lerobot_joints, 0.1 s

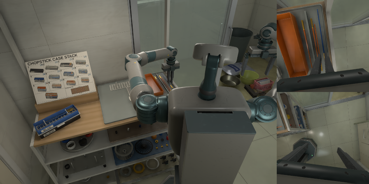R joints 133 65 -112 118 -67 98 -129, 469 -379 278, 0 0 -100, 0 -100 0, 128. L joints 91 20 -98 73 -87 83 74, 713 104 51, 0 0 -100, 35 -94 0, 13. Torso joints 653. Base. Camera -570 186 951, 78 11 -61, 8 -99 -7
{"right_j1.pos": 133.1, "right_j2.pos": 65.1, "right_j3.pos": -112.1, "right_j4.pos": 117.6, "right_j5.pos": -66.7, "right_j6.pos": 97.5, "right_j7.pos": -129.4, "right_grip.pos": 100, "left_j1.pos": 91.1, "left_j2.pos": 19.6, "left_j3.pos": -98.0, "left_j4.pos": 73.2, "left_j5.pos": -86.8, "left_j6.pos": 83.0, "left_j7.pos": 73.7, "left_grip.pos": 10, "t1.pos": 653.0, "forward.pos": 0.0, "left.pos": 0.0, "turn_left.pos": 0.0}

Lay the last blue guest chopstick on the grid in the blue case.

{"right_j1.pos": 133.1, "right_j2.pos": 65.1, "right_j3.pos": -112.1, "right_j4.pos": 117.6, "right_j5.pos": -66.7, "right_j6.pos": 97.5, "right_j7.pos": -129.4, "right_grip.pos": 100, "left_j1.pos": 89.9, "left_j2.pos": 15.2, "left_j3.pos": -97.5, "left_j4.pos": 58.1, "left_j5.pos": -86.5, "left_j6.pos": 83.4, "left_j7.pos": 63.6, "left_grip.pos": 10, "t1.pos": 652.9, "forward.pos": -0.1, "left.pos": 0.0, "turn_left.pos": 0.0}
